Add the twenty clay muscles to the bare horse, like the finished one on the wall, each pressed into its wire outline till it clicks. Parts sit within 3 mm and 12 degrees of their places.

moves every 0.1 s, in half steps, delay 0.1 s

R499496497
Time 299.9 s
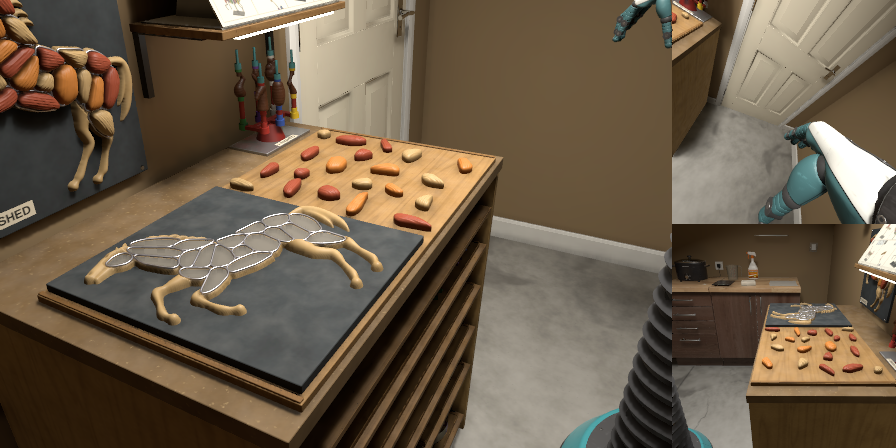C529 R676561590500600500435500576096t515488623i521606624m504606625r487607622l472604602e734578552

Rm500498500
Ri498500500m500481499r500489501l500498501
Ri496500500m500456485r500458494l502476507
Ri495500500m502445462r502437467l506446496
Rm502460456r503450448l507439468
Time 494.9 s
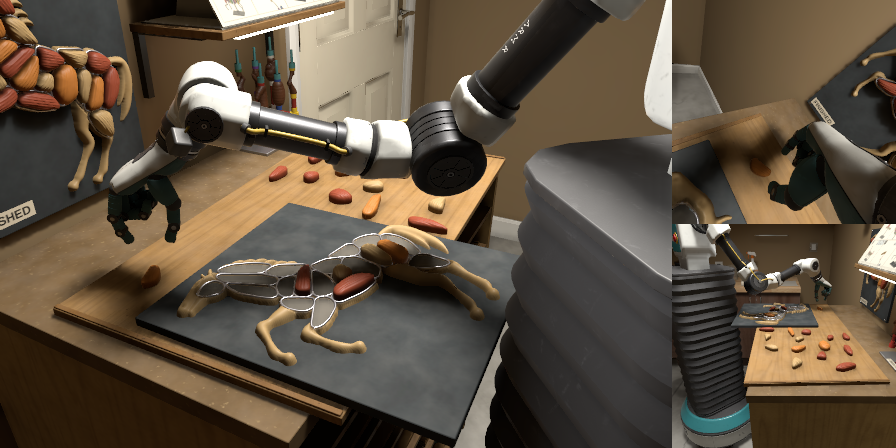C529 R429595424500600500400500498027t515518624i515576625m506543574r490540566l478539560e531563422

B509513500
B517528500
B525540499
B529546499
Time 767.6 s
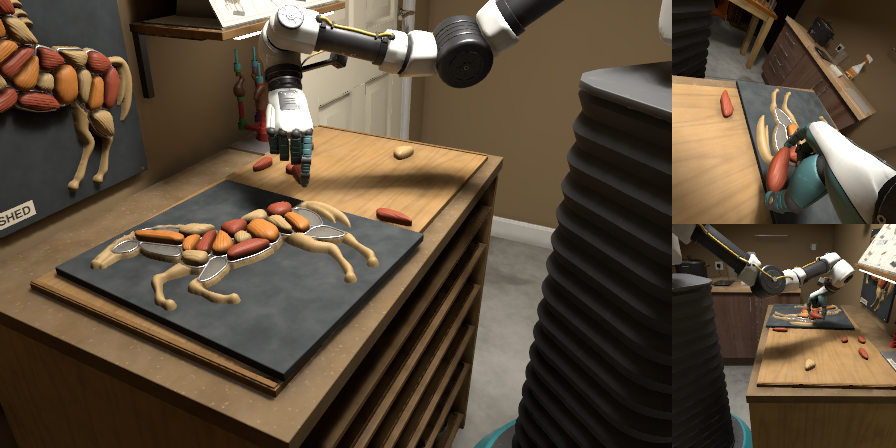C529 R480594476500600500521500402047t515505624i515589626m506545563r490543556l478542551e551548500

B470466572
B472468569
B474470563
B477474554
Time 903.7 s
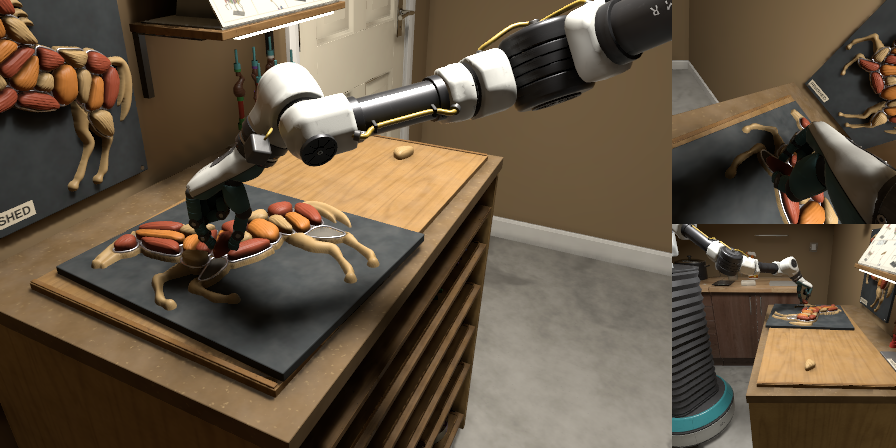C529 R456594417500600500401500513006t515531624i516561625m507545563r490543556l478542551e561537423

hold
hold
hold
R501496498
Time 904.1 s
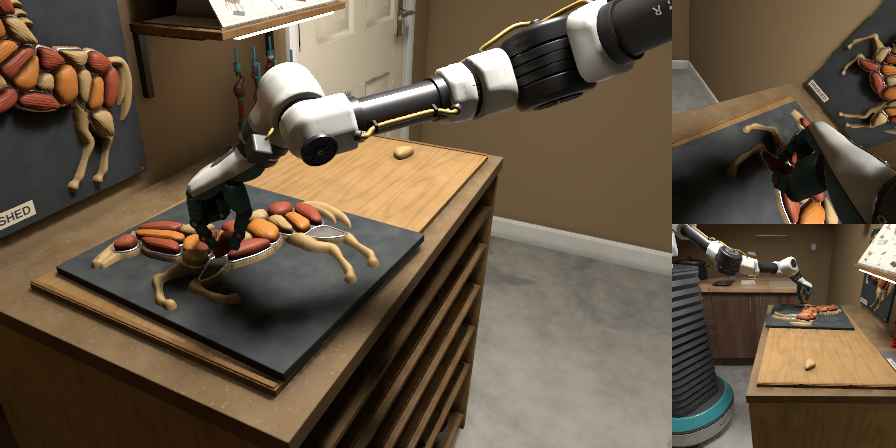C529 R456594418500600500401500513006t515531624i516561625m507545563r490543556l478542551e561537422

R492496499500506500500
R484496498500510500500
R477500498500512500500t502510497
R480504497502512501500
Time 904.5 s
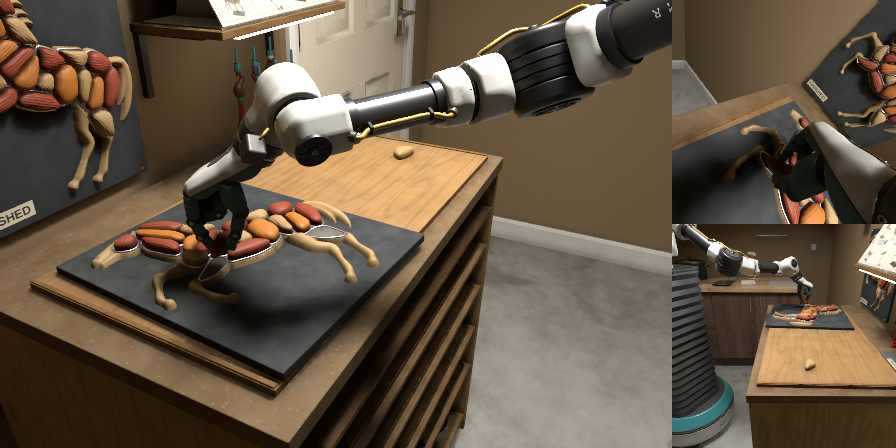C529 R454594418500600500401500516006t515531624i516561625m507545563r490543556l478542551e560539420

R486506497
R494504498
R501504498500502500500
R501500498
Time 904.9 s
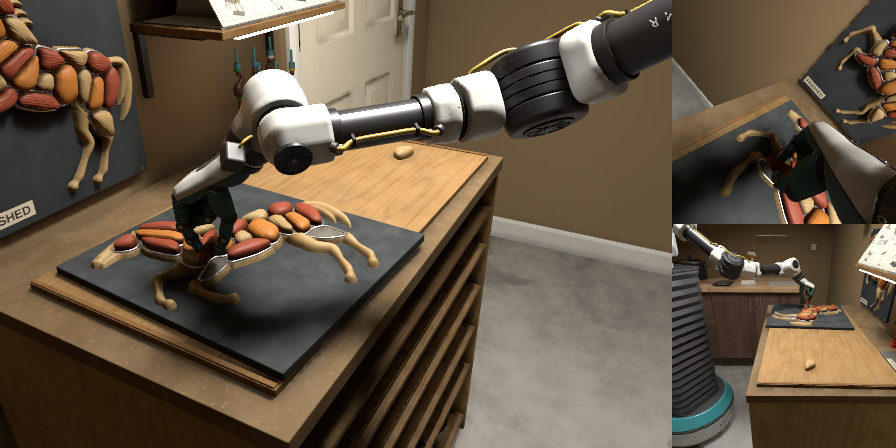C529 R451596417500600500402500522006t516532624i516561625m507545563r490543556l478542551e557542414

hold
hold
hold
R504506501
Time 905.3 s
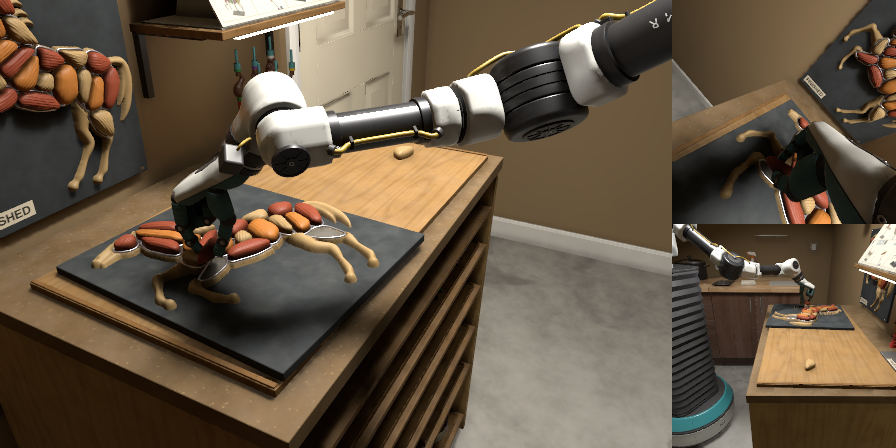C529 R451596417500600500403500522006t516532624i516561625m507545563r490543556l478542551e556543413

R504516501500498500500
R502524501
R501524498
R501518498
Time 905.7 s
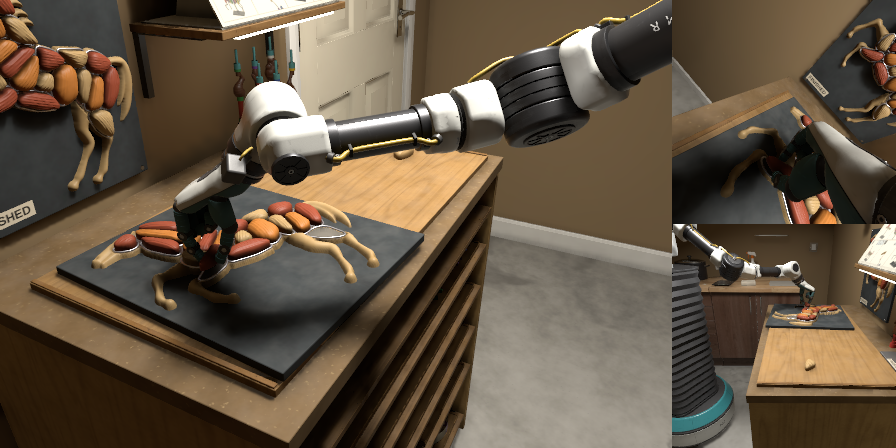C529 R451600418500600500402500521006t516532624i516561625m507545563r490543556l478542551e556544412

R503512499
hold
hold
hold
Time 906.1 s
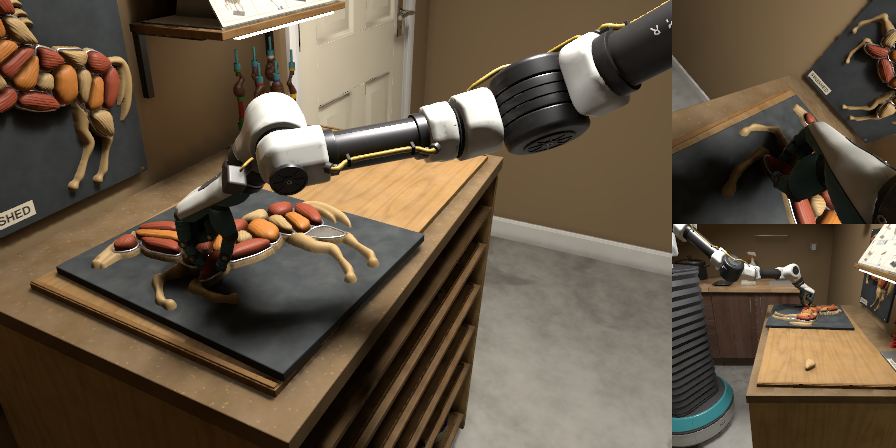C529 R451603418500600500402500521006t516532624i516561625m507545563r490543556l478542551e556545410

R503498499t500505499i500495499
Rt500499500i500499500
Rt500498500i500502500
Rt500497500i500503500
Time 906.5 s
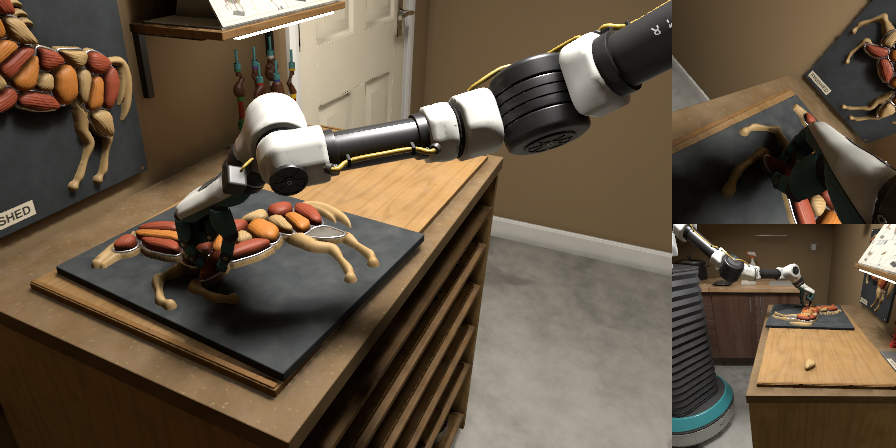C529 R451603418500600500402500521008t516530624i515562625m507545563r490543556l478542551e556546410

hold
hold
Ri500502500m500499505r500498504l500498504
Rt500499500i500502500m500499506r500499504l500499503
R503488497i500502500r500498507l501498506
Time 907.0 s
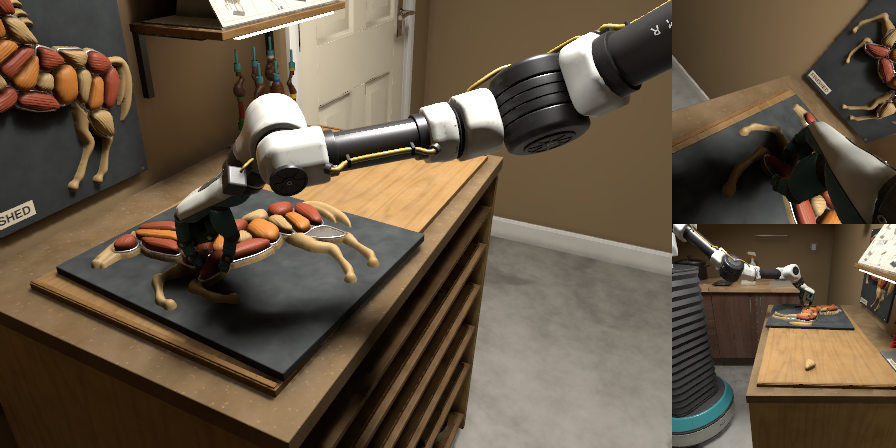C529 R451603418500600500402500521012t516528624i515565625m507544564r490542557l478541552e556546410

R503476499
R503468499m499500502r500499505l501499504
R503468499t499499500r500500502
R503478497m500500502r500500502l500500502
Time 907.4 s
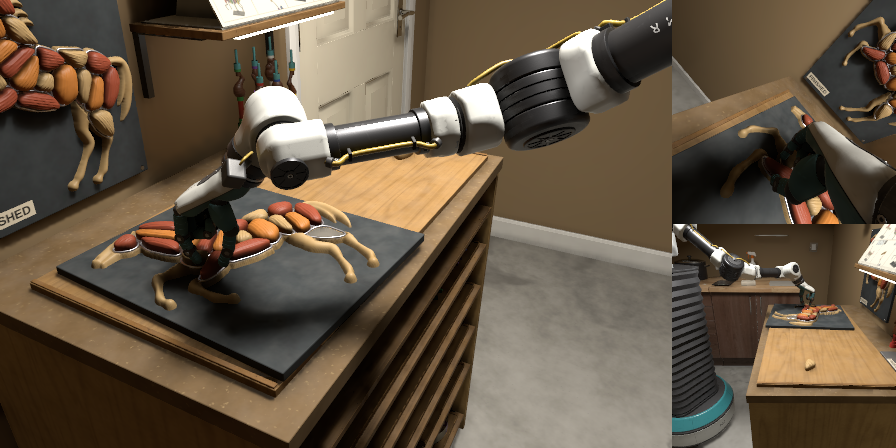C529 R451600418500600500402500521013t516527624i515567625m507544569r490540564l479539558e556544411

R503486499m500500502
Rm500500502
Rm500500502
Rm500500502
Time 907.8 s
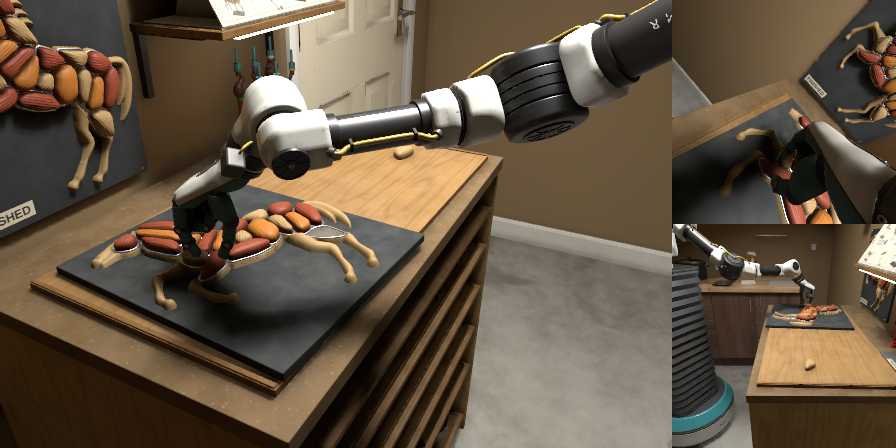C529 R451598418500600500402500521014t515527624i515567625m506543572r490540566l478539560e556543413

R501496498m500500502
R493494497502500507500m500500502
R484494496505500515500
R478494496505500521500
R481494495505500519500
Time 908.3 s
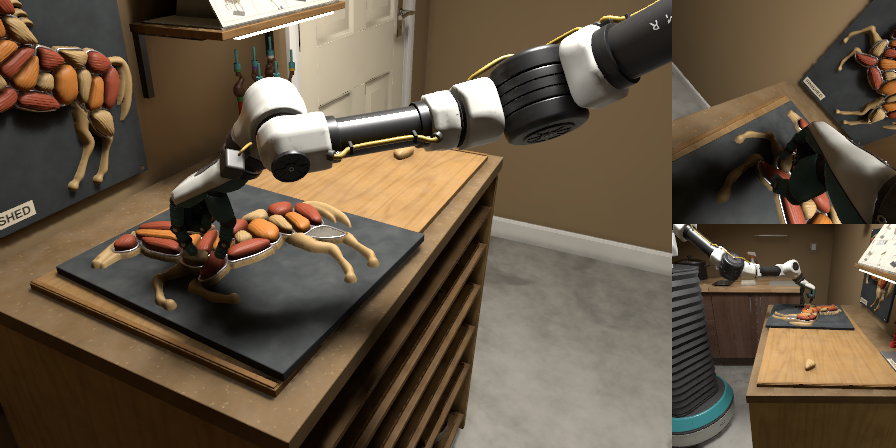C529 R449597418496600501402496521014t515527624i515567625m506543574r490540566l478539560e556544412

R486498497503500514500
R495508496
R501522498
R503526499
